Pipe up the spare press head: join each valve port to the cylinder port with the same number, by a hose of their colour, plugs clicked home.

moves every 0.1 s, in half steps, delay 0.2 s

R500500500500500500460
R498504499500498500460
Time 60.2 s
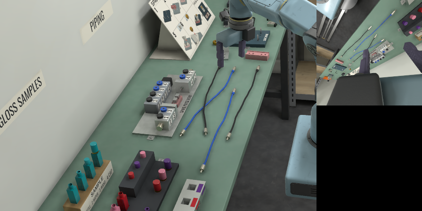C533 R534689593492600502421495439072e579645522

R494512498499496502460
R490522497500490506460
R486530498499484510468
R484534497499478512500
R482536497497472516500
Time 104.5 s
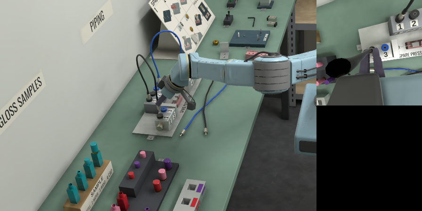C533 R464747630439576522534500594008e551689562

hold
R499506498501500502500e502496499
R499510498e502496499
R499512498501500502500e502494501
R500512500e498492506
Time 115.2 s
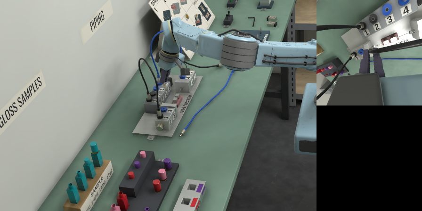C533 R468742659466594502555518582008e533685591

R466504530526482518500e494518498
R472510525526482518500e498506499
R478518519523486515500e501502498
R485520510516490511500e500502500
R490520505510494507500e499500502
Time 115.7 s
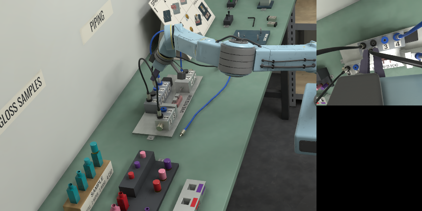C533 R459743667449585517538504592008e531690591

R495514503e499498502
hold
R500502500500498500500
hold
R500500500500500500500
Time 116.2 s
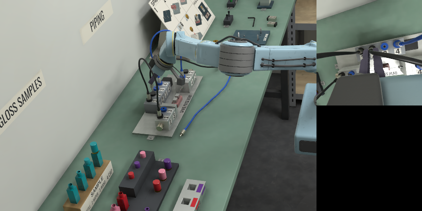C533 R457747668445581520534500594008e531690591

R500504500
R499512498501500498500
R499518498
R498518499
R500518500
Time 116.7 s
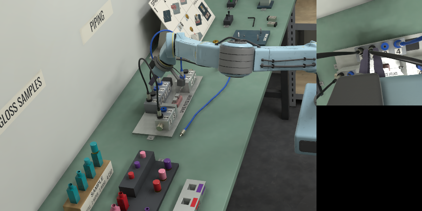C533 R457749667445581520534500594008e531690591

R500520500e498498506
R501522498499500498500e499492510
R501526498497500495500e497494512
R501532498e495502509
R501538498497500495500
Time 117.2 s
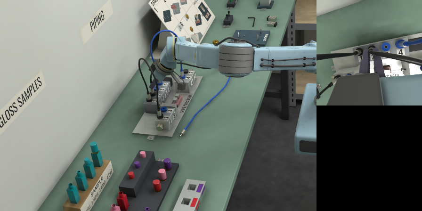C533 R457752668445581520534500594008e530691592

R501538498
hold
R501530498
R501520498497500495500
R501510498
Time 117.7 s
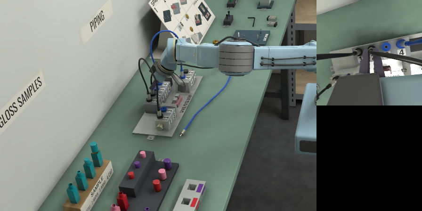C533 R457753668445581520534500594008e530690592

R501500498499500498500
R501496498
hold
hold
R501496498500500500512
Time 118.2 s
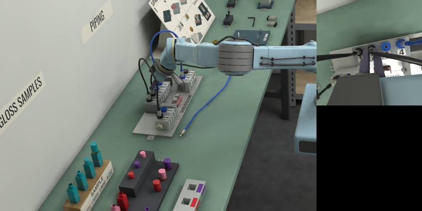C533 R457753668446582520534500594008e530690592

hold
hold
hold
R502498499500498500500
R507490498501498498500
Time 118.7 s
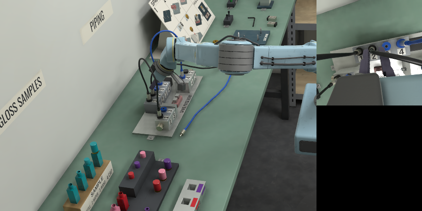C533 R457753667446582520534500594020e530690592

R516486494502494492500
R529484492504488487500
R545490494503484482500
R564504502504482478500
R579518508505478474500
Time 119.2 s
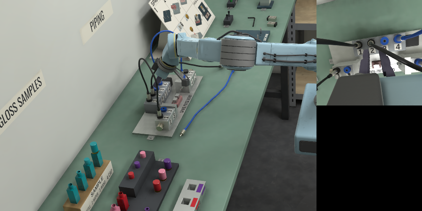C533 R462749666450585518528495596020e532686591

R585522515506476471500
R586520521506476471500
R580518527506476471500
R572512533506478473500
R565506540508476471500
